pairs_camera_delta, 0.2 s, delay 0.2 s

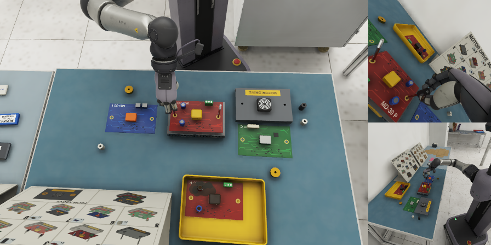R -32 -52 726, 5 37 93, -5 93 -36, 8, tips 13 29 104, 20 49 105, 5 49 105, -9 36 47. Base. Camera 775, -5 -36 -93

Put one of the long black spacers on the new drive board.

position x=+0 y=+7 z=+15 grip=-8 thumb thumb_x=+0 thumb_y=+9 thumb_z=-3 index index_x=-1 index_y=-5 index_z=-2 middle middle_x=+0 middle_y=-5 middle_z=-3 ring ring_x=+0 ring_y=+0 ring_z=+0
